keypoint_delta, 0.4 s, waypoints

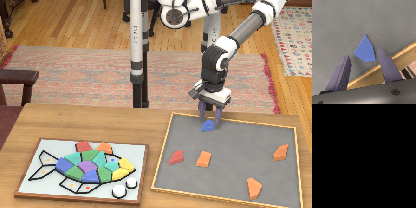R 177 893 1125, 0 100 0, -81 0 59, 46. Base. Camera 946, 0 60 80, 100 0 0

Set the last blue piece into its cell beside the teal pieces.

R499521499502500501503500502 B500500500
